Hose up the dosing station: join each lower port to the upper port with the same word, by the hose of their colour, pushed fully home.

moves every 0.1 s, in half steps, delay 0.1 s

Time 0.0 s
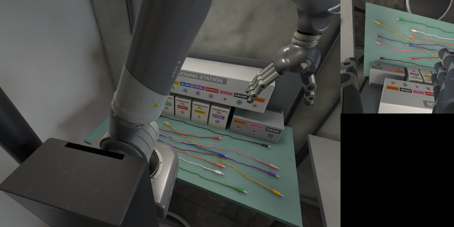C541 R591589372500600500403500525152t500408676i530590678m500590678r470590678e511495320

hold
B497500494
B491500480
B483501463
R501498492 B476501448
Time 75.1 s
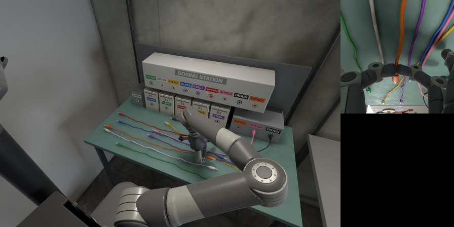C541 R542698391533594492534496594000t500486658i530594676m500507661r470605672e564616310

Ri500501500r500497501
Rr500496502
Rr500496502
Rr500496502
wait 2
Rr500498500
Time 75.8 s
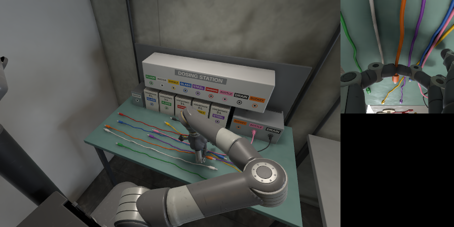C541 R542698391533594492534496594000t500486658i530594677m500507661r470596676e564616310

hold
R502492501500498500500r500499500
R504480502500494500500e499494491
R511474505500488500500e497490486
R518482508500480500500e497490481
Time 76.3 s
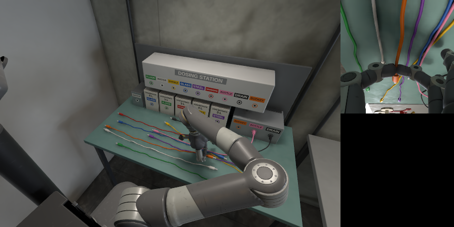C541 R543695391533594494530496595000t500486658i530594677m500507661r470595676e563615308

R526490511501472498500t500512493m500481488e499496476
R533494514501468498500t500514491m500478485
R537498515500464500500t500516490m500476482
R537500515500464500500t500517489m500473480
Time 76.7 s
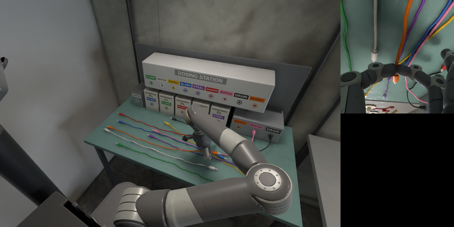C541 R550693395534594502506496600000t500486658i530594677m500507661r470595676e563614303

R537500515501464498500t500519487m500470477
R538500518501464498500t500521486m500468474e504510476
R538498518501464498500e504514474
R539498516501464498500e503514473
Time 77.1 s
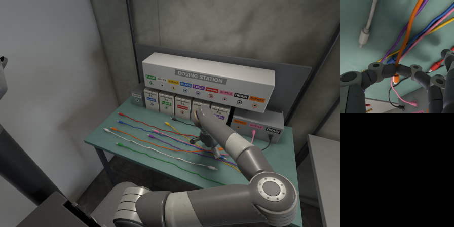C541 R559693398533594511478496597000t500487658i530594677m500507661r470595676e564616297

R539496516501462498500e503514473
R539494516501462498500
R538494518503464499500
R538494518503464499500
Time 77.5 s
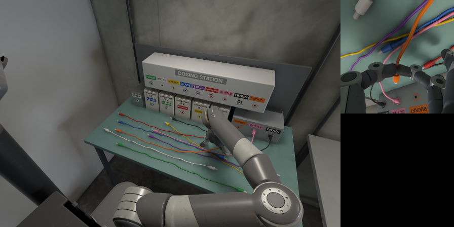C541 R566692402530593519454497589000t500487658i530594677m500507661r470595676e564617293

R538492518502464501500e503518482
R541492517502464501500e504522484
R542492520503464499500e505522489
R539492521503464499500e504518495
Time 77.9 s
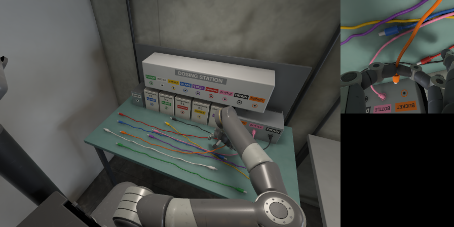C541 R576690407522593529428496570000t500487658i530594677m500507661r470595676e565622288

R539492521503464499500e504516500
R541492521502464501500e505516504
R541496521502464501500e506518511
R539498525503466499500e506518516
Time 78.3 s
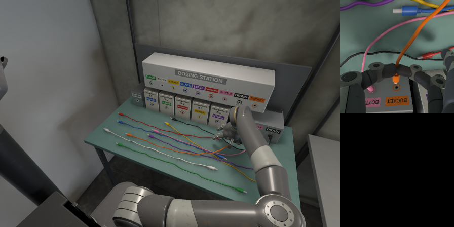C541 R585689411513593535412495547000t500487658i530594677m500507661r470595676e566626289

R537506531501472498500e508520532
R533518540500480500500
R527526544500486500500
R520526536
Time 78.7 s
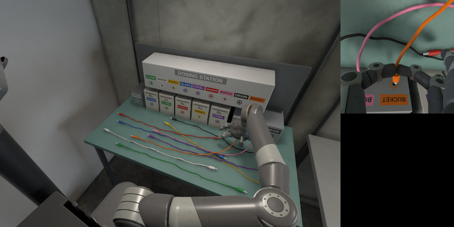C541 R592692420506593536405494531000t500487658i530594677m500507661r470595676e568630298

R512518524
R504508510503500499500t500519487m500469476r500499501
Rt500516489i500497501m500473481r500496502
Rt500513491i500495502m500478485r500492503
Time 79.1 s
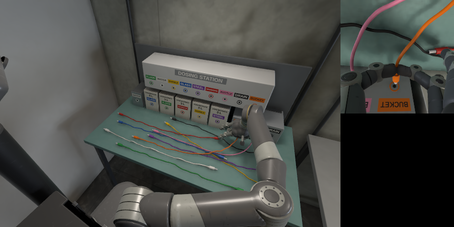C541 R594695423506593537405494530000t500487658i530594677m500507661r470594677e568632301

Rt500510494i500496501m500482489r500495502
Ri500499500r500499500
Ri500502499r500503499
Rt500511493i500503499r500504498
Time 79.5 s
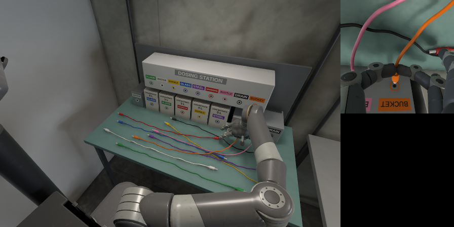C541 R594695423507593537405494531000t500486659i530591678m500507662r470590678e568632301

Ri500503499r500504499
R503496508498500499500r500503499
R508492518
R509494521i500501499
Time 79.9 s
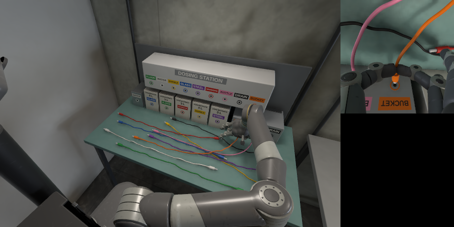C541 R595694425507593537405495530000t500486659i530593677m500507662r470594677e568631303

R506500518
R505506515e501508518
R504506517e502514516
R498504514
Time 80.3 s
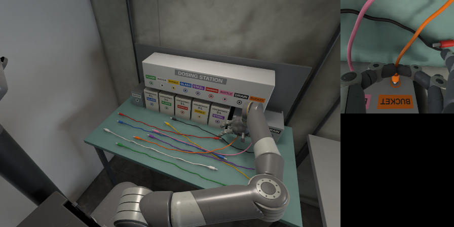C541 R596695429507593537405495531000t500486659i530594676m500507662r470594677e568632307

R495500511t500512492i500501500m500481487
R497498512t500514491m500478485
R502498512t500516489m500475481
Rt500518488m500472479
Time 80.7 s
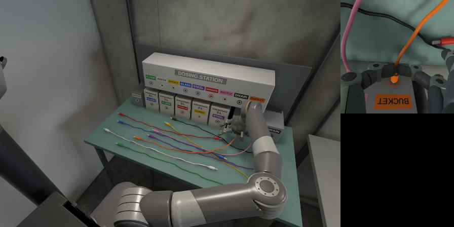C541 R596695430507593537405495531000t500486659i530595676m500507661r470594677e568632309

Rt500520486m500470476
Rt500521485m500467473
hold
hold
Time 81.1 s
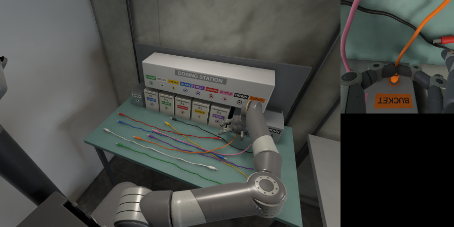C541 R596695430507593537405495531000t500487659i530595676m500507661r470594677e568632309

R502500510t500521485
R503502519
R503502523
R504502526
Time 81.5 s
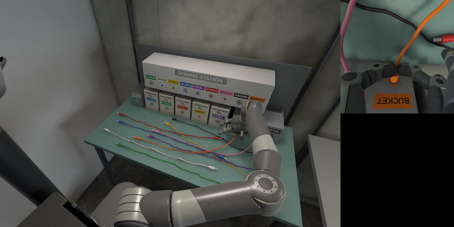C541 R596695432507593536405495531000t500487658i530595676m500507661r470594677e568632311

R507502531
R505504530
R503504534
hold
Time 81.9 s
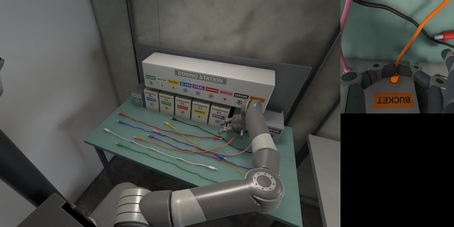C541 R596695433507593536405494532000t500487658i530595676m500507660r470594677e568632313

R502504531m500468475
hold
hold
R501502524
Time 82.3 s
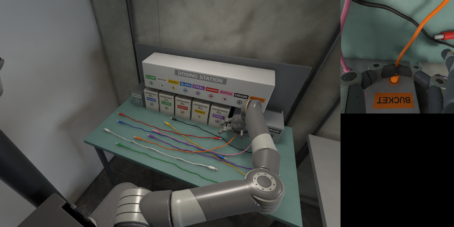C541 R596695433507593537405494532000t500487658i530595676m500507660r470594677e568632313

R499502513
R498500504
R500500496e502504496
R498500495m500468474
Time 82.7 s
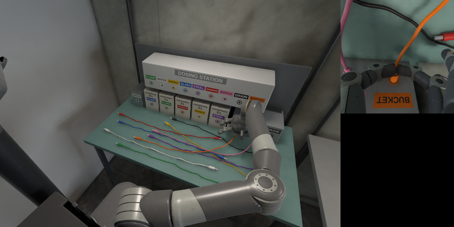C541 R596695432507593537405495531000t500487658i530595676m500507661r470594677e568632311

hold
R500500500
Rt500519487i500499500m500470477
Rt500518488m500472479r500499500
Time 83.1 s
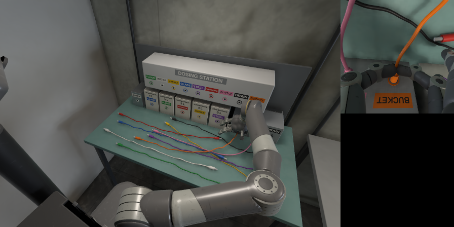C541 R596695432507593537405495530000t500487658i530595676m500507661r470594677e568632311

R502502501t500514491i500505498m500478484r500505497
R503502503t500502496i500516492m500495493r500517491
R500500504t500492500i500523487m500510498r500522488
Rt500490501i500517489m500513499r500518489
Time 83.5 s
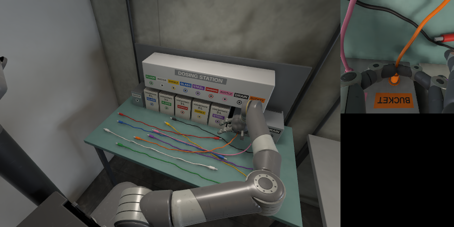C541 R596695432507593537405495531001t500485657i530608670m500510659r470608669e568632311

R499484502t500490501i500515489m500514501r500515489
R496464498t500494500i500510491m500508501r500510491
R483456495500496500500t500498499m500502500r500508493
R466460492500488500500m500499500
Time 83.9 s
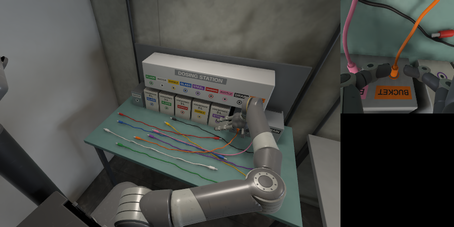C541 R595689432506593537405495529022t500477658i530621660m500522660r470621660e567628310

R440470494500480500500i500505496r500503497e497484486
R413476496500472500500i500505496r500505496e499492487
R398484496498468499500e499494487
R396490495500468500500r500504496e499494491
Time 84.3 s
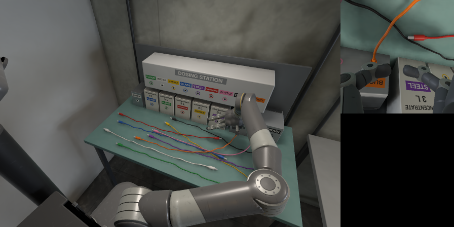C541 R577683431500593537401496510021t500477657i530624658m500521660r470624658e567626307

R395494497500468500500r500501499e500498496
R395496497499468502500e499498502
R392498498499468502500e500500506
R393500497499468502500e500502511
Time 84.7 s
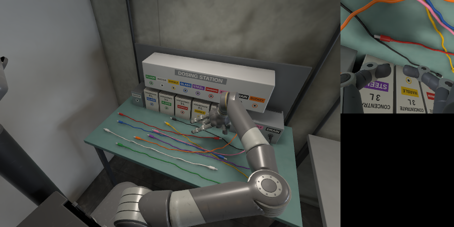C541 R553682430491593536401496486021t500477657i530625657m500521660r470625657e567625307

R393500497499468502500e499502517
R395500497499468502500e499502523
R395502497499468502500e499504528
R394504499499468502500e499508534
